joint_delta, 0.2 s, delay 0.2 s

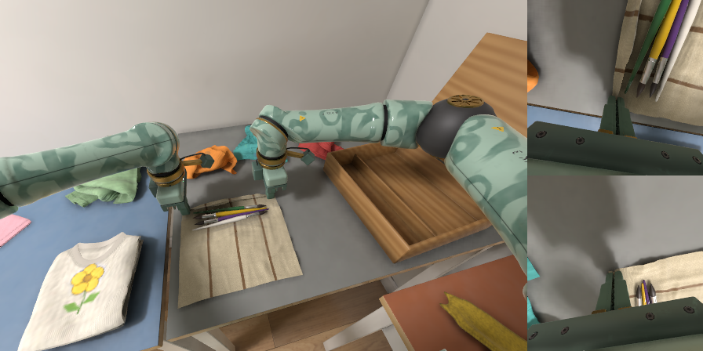R joints 100 29 -100 92 -122 94 127, 544 -128 13, 1 0 -100, -100 2 -1, 2. L joints 97 24 -95 87 114 -99 3, 548 98 13, 0 0 -100, -100 2 0, 2. Torso joints 222. Base. Head -14 46. Camera 196 -20 457, 68 -17 -72, -25 -97 0

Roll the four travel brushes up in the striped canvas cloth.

R499501499502500500500498 L499502499504499501503498 B500500500 E501500
